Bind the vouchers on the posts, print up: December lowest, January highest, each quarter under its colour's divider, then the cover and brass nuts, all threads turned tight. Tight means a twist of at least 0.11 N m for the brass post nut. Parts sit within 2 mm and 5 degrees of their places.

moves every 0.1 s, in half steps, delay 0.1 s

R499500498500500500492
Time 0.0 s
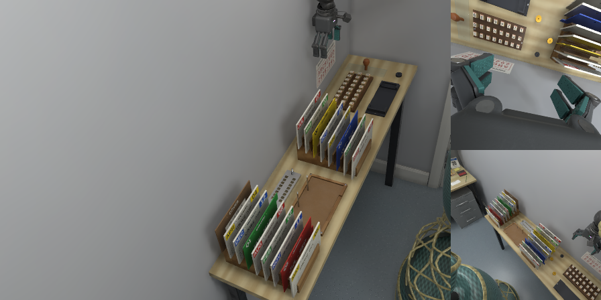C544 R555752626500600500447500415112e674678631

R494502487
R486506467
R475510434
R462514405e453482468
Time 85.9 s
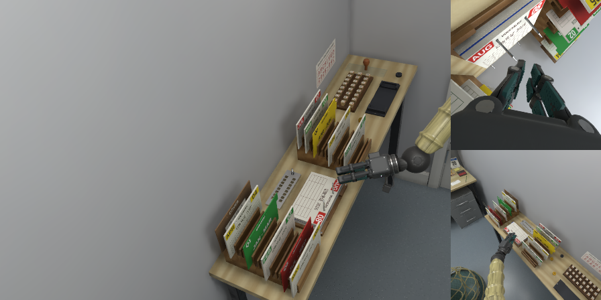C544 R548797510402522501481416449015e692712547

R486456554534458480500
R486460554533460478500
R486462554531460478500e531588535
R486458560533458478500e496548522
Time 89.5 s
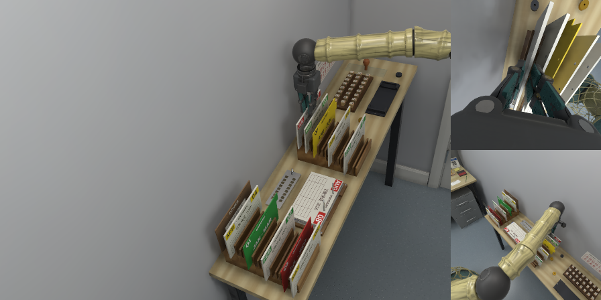C544 R531777576500600500586500448015e644712537

R499498498
hold
hold
R499494498
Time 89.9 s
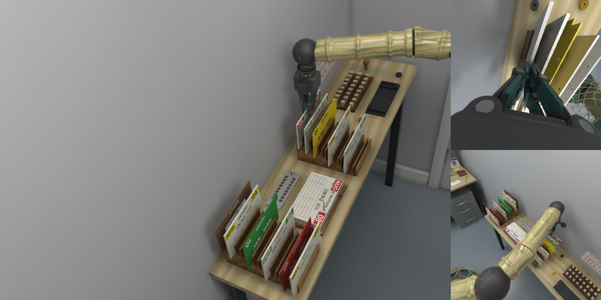C544 R531777576500600500586500449004e644712537

R499476498
R499450498e500490494
R498414494e496480487
R495388491497504503500e489470478
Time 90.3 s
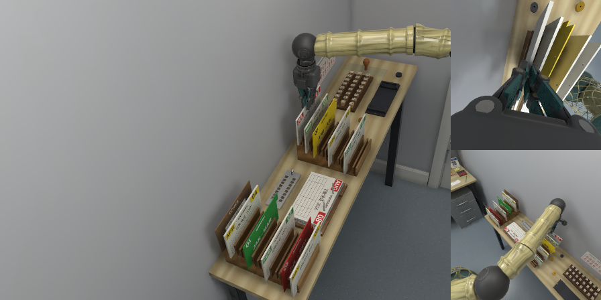C544 R531770576500600500586500449004e644710536

R491374477492512507500e488468474
R491378461484520509500e496472478
R497408445471534517500
R501446433461544524500
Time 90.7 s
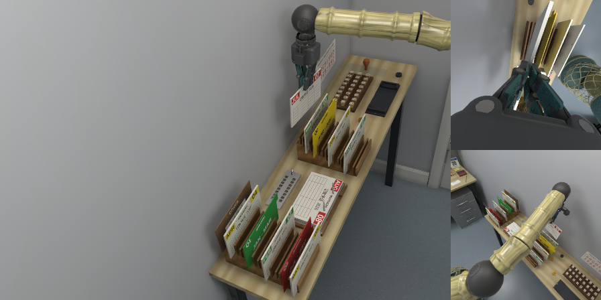C544 R529744570493599491579500439004e643704531

R509482431456550527500
R508506427452552528500
R508522427452554528500
R509530431453554530500
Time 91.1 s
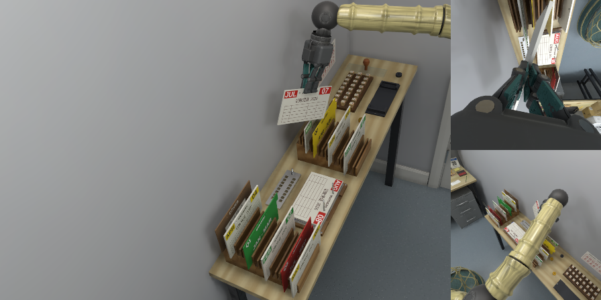C544 R530741555466588468552489415004e661704538

R510538435453554530500
R511544437452552528500
R511548437452552528500e605556532
R511550437454552530500e595552525
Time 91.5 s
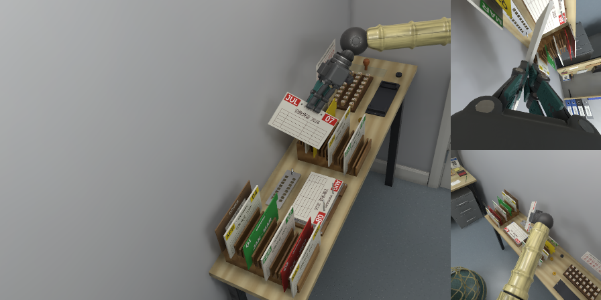C544 R532749541435565461520465408004e686712547

R510548441456550529500
R509548443458548527500
R509548443459546524500
R509548445461544524500
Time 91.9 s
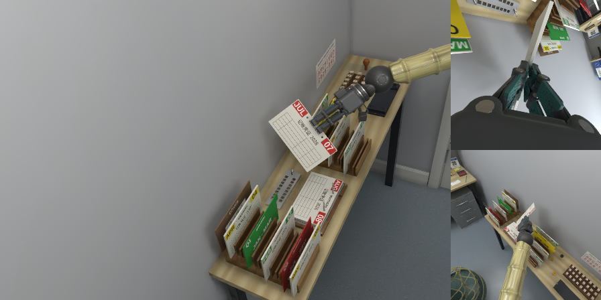C544 R533760529411538474497438421004e702718550

R510548447461544524500
R510550447461544524500e473494500
R510554449461544524500e457530519
R509560452463544523500e434544525
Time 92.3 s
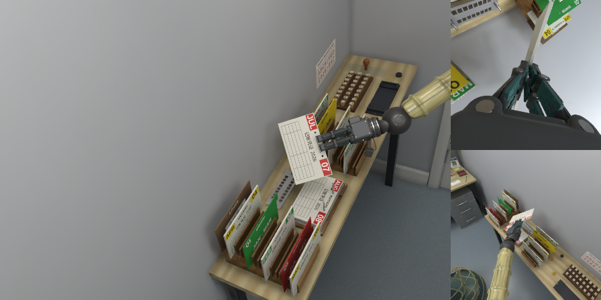C544 R535770517401517498487417446004e701713547

R509560452463544523500
R508562450463542523500
R507564452465540523500
R506572455467540522500
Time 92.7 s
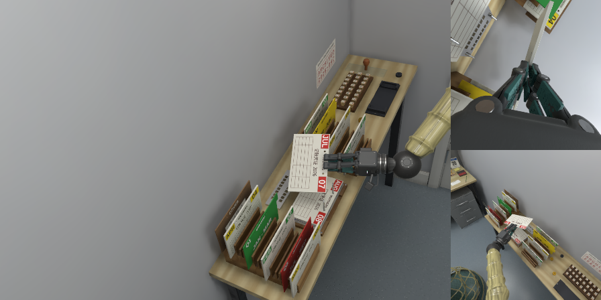C544 R538783507404504528489403476004e683722551

R504584457471536521500
R503588460478528517500
R499570473486518510500
R498546486493510506500
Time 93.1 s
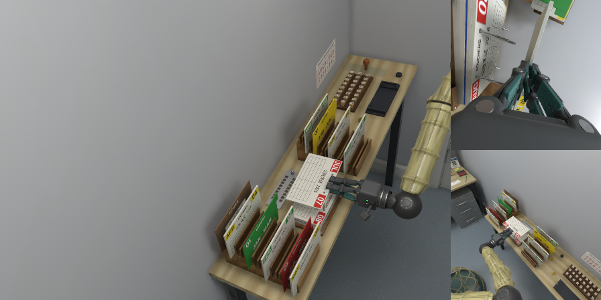C544 R539801499413500550498400498004e654735551

R498522494497504503500
hold
hold
hold
R500502500499498496500
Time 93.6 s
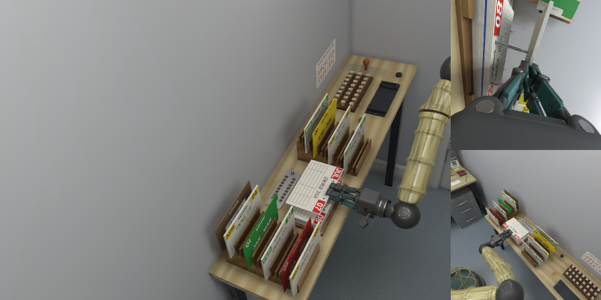C544 R539806498415500552500400500004e646741550

R501504504498498494500
R501508504499498496500
R500516500
R498528499497500497500
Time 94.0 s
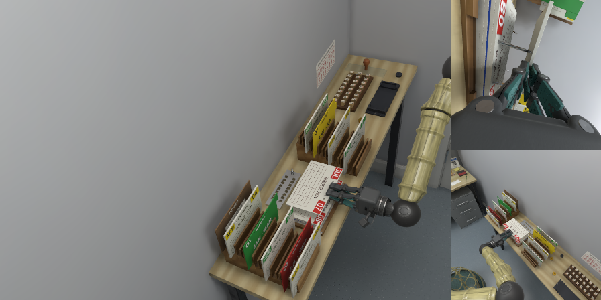C544 R539807498414503551497400501004e648740551

R498536499496500495500
R500532500
R500524500499500496500
R500512500
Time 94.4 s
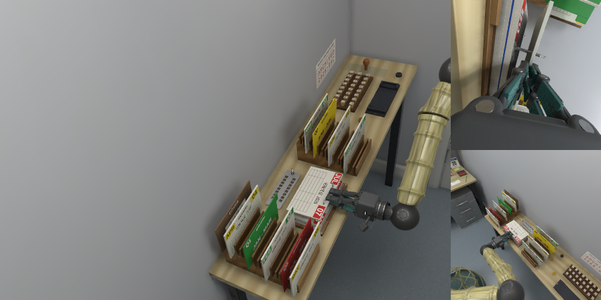C544 R539814498414506551495400503004e646743551

hold
hold
R499500498500500500510
R499500498500500500509
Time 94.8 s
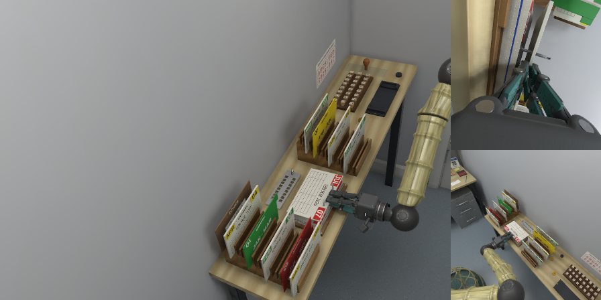C544 R539815498414507551493400503004e645744551

hold
hold
R505498496
R527496480502498499500
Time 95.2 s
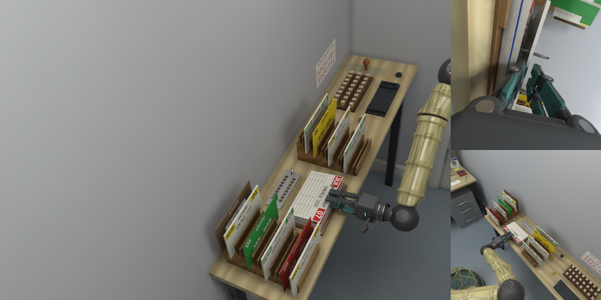C544 R539815498414507551493400503015e645744551

R551492460505492496500
R547480445519476488500
R526466438534458480500
R502458443541448476500
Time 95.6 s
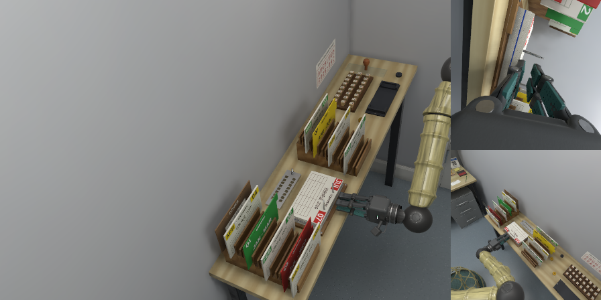C544 R547813491411508544489401496015e648740551

R486456450542446473500e562394478
R473458456544444473500
R467458459544444471500
R466458462544444471500
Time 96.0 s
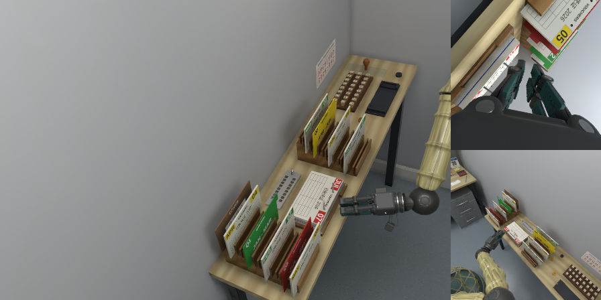C544 R545804479402516510481411459015e659718546

R466458462544444471500
R463458465544444471500
R461458465544444473500
R460462464544444473500
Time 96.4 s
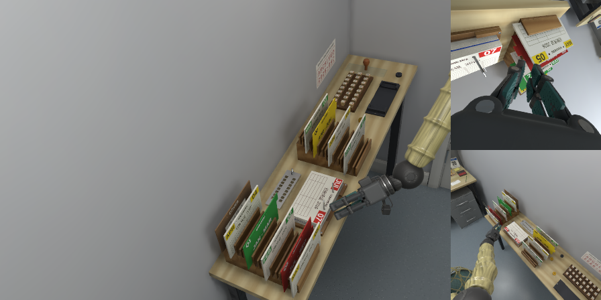C544 R537795471410538479489433426015e666694533

R458464464544446471500
R456466465544446471500
R454468463544446473500
R454472463542446473500
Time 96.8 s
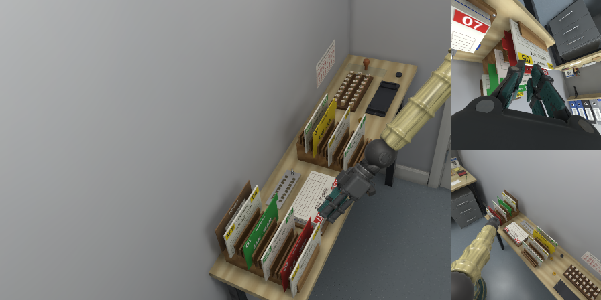C544 R528787463433564463514462409015e660683521

R452472464542446473500
R452476464542446473500
R452478464542444473500
R450484464544446471500
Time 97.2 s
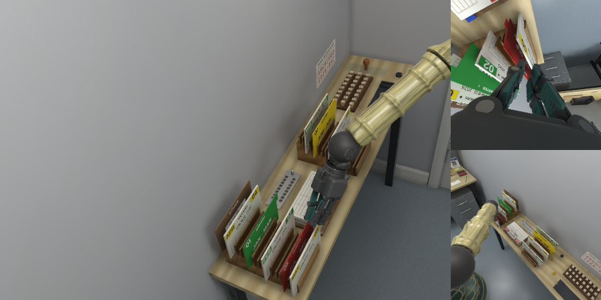C544 R518781456463587467546486412015e643682512

R450492464544448473500
R452506464541448476500
R458522470535454477500
R472532483525470485500
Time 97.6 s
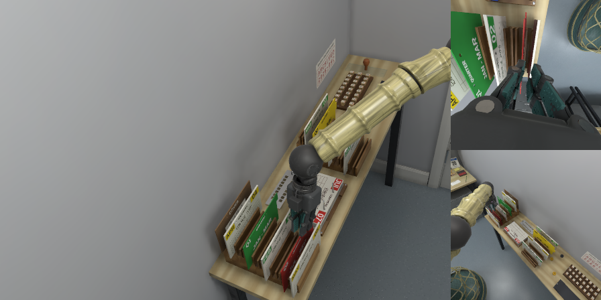C544 R507779448492599487577498436015e620683493

R487534489514484492500
R497518497506494498500
hold
R500500500
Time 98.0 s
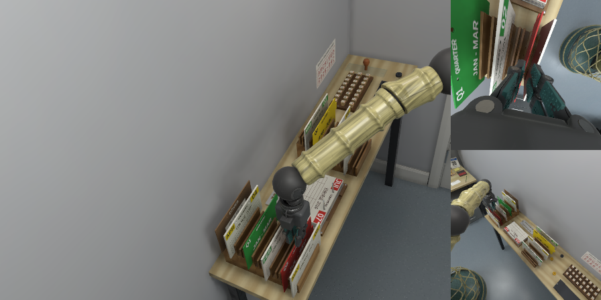C544 R503785445501600499586499448015e609686483

hold
R500502500
R501512502
R500524500501500502500
R500534500
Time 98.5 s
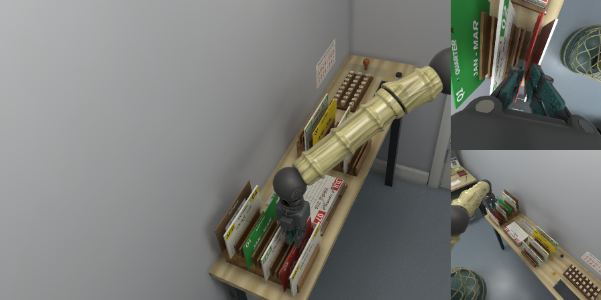C544 R503786445500600499586500448015e609686483

R499538498
R500530500e490516507
R500520500
hold
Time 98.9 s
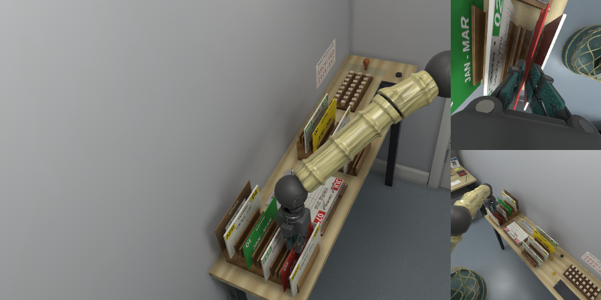C544 R503794445500600500586500448015e607688484

R500502500500500500485
R500500500
hold
hold
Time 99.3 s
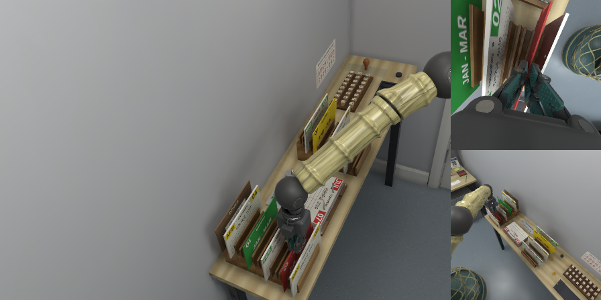C544 R503795445499600500586500448002e607689484

R499496498
R499476498
R500450500
R502416508498502501500
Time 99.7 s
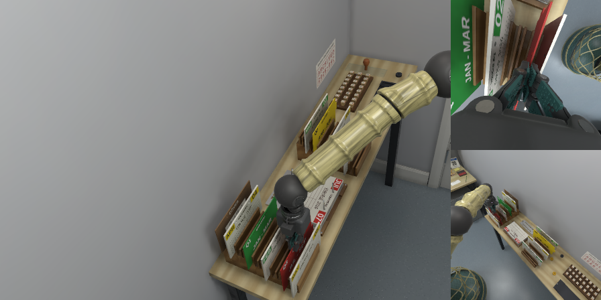C544 R503791445500600500586500448002e607688484

R504388515493506504500
R510378535484518509500e566470541
R517384553477528515500e582476566
R524404562466538520500
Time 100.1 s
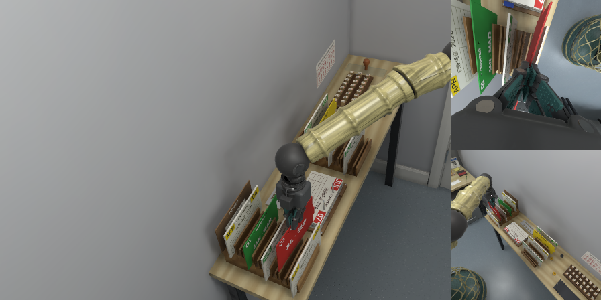C544 R504768451494600492580500440002e617682488

R532428560459546524500
R535454556455552525500
R536472552454554528500
R537488548454554528500
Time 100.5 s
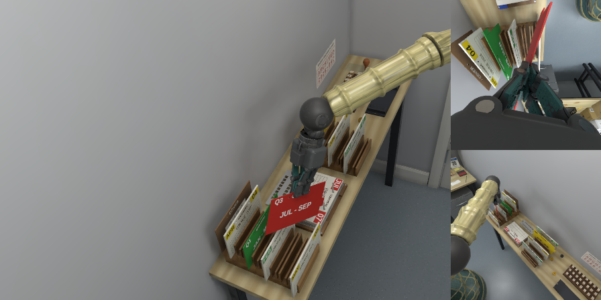C544 R511754464469590469555490417002e640680507

R536498546454552528500
R536506544454552528500
R533512542454554528500
R535518542454554528500
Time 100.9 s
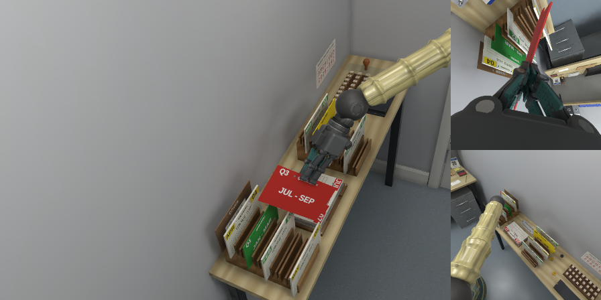C544 R518754474438567460523467409002e665683523

R535522542454552528500
R533526542456552527500
R533530542456554527500
R533530541456554527500
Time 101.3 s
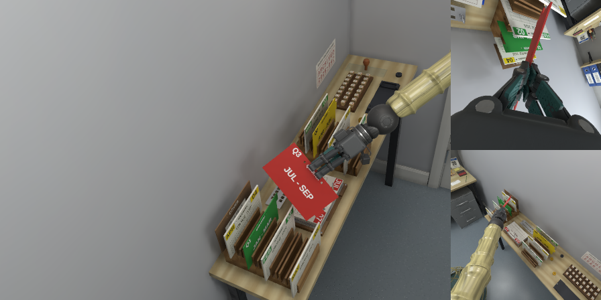C544 R526759484412539472498438421002e681688530

R533532542456554527500
R531538543456554529500
R531546541456554529500
R530554537456554529500
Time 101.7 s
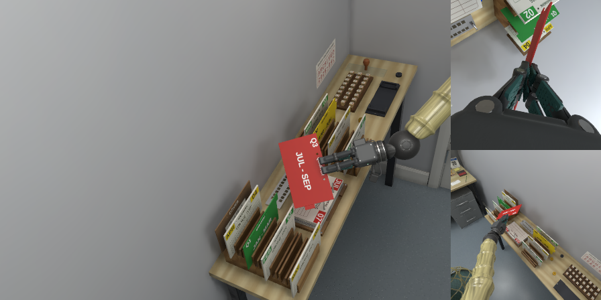C544 R533767493401514502486414451002e684696537

R526564534456554527500e425570536
R522586525458550527500e380538503
R514604513464546525500e340510471
R501610496472536518500e338532474
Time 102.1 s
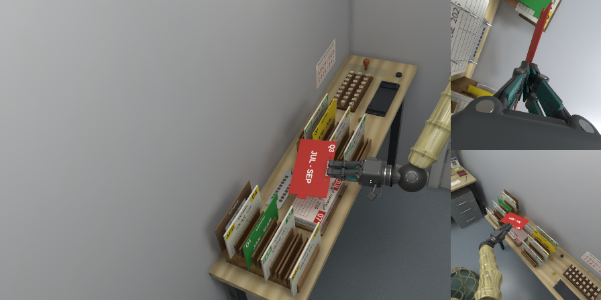C544 R540783500407502537492401486002e669709543

R492608488481524512500e364568491
R493588490490512507500
R495556491495504504500
R495524491
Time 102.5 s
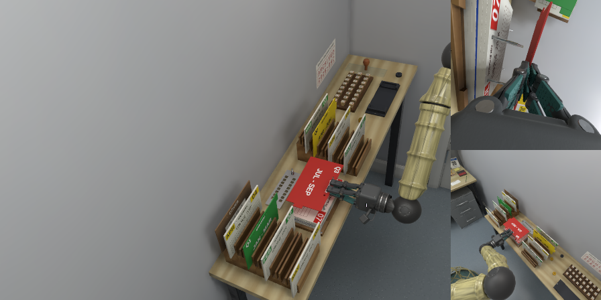C544 R539804499414500551499400499002e641719540

R498506494500500500500
hold
hold
R498500499499502498500
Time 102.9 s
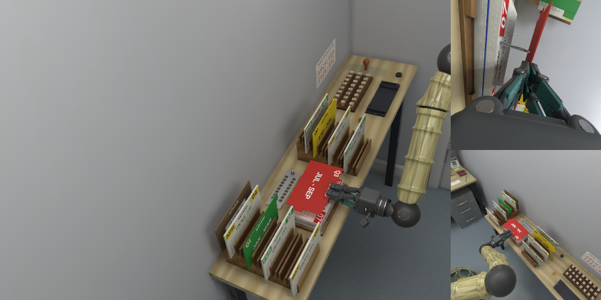C544 R539806498414501551499400500002e638722540

R498504499498502494500
R500510500
R500516500
R500524500498500499500
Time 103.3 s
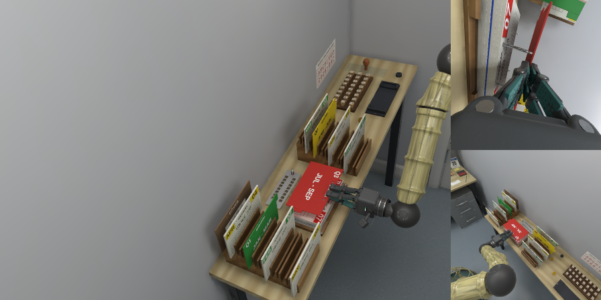C544 R539807498415503552497400501002e638722539

R499530498497500497500
R500526500498500494500
R500518500499500496500
R500510500
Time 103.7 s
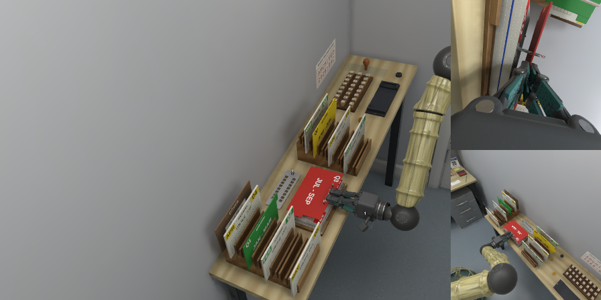C544 R539813498415506552494400502002e636725540

hold
hold
hold
R499498498500500500510
R499498498500500500509
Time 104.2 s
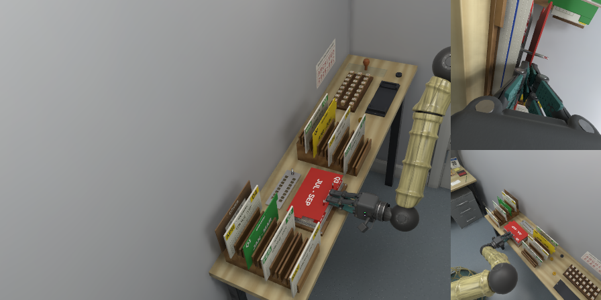C544 R539814498415507552494400503002e635726540

hold
R500500500
R516498491
R545496477501496498500
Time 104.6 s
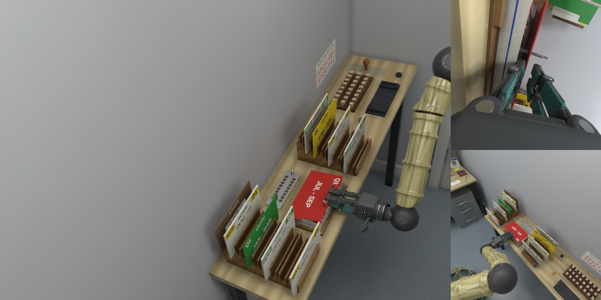C544 R539814498415507552494400503015e635726540

R560486476510486493500
R555472497523472487500
R544464514532460480500e624426510
R528462525533458478500e639426506
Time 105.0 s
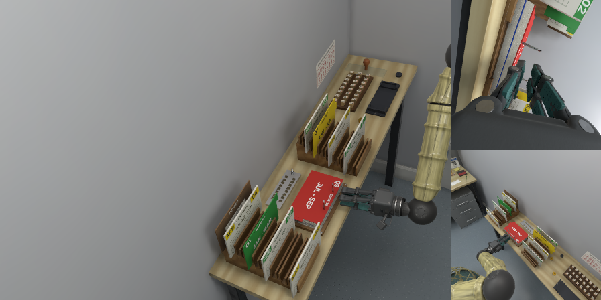C544 R550810495408508539487401490015e644719541

R515464531531458478500e633424491
R508464535533458478500e634438488
R508462541533458478500e636452488
R508462543533458478500
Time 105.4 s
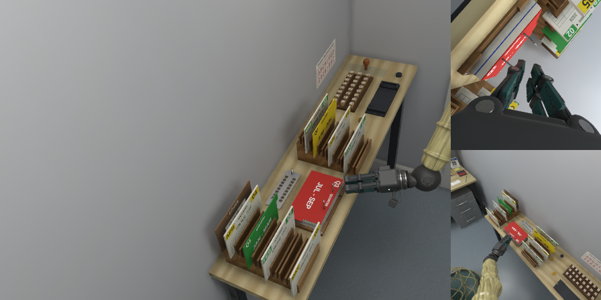C544 R554802502402516512480410460015e673704541

R504462543533458478500
R501464541533458478500
R501468539530462481500
R501476533523470485500
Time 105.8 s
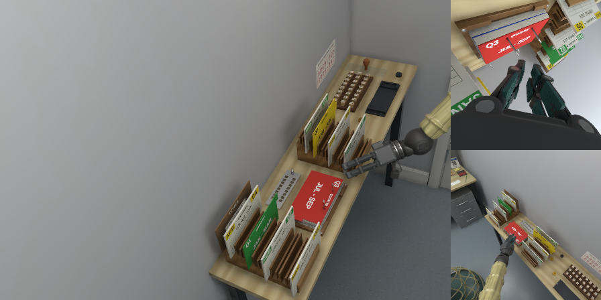C544 R555794511406531487485427434015e698700539

R501484525517476487500
R499484519516480489500
R500484521516482491500e548622544
R500484523516480489500e530598533
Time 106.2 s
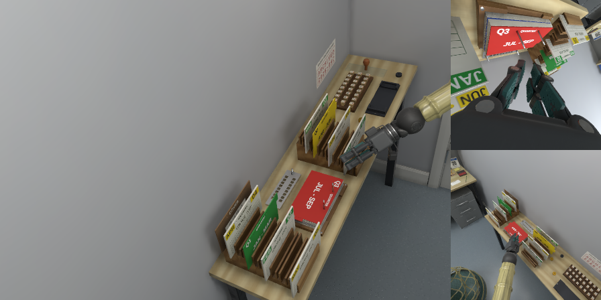C544 R555790517412542476491438422015e715721549

R502478529521472486500e512568521
R502472537530462481500
R500468544534456480500
R498466551539450476500
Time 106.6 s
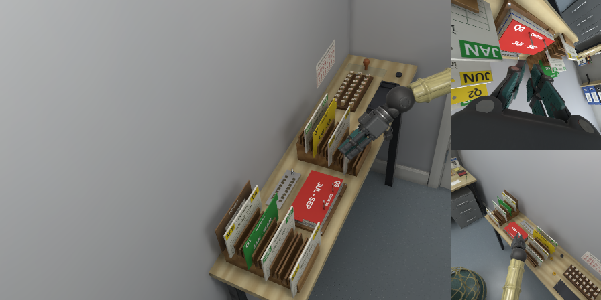C544 R555785525425557466505454411015e718736554

R499464554542446473500
R500466556544446473500
R498470559544446473500
R496474559544444471500
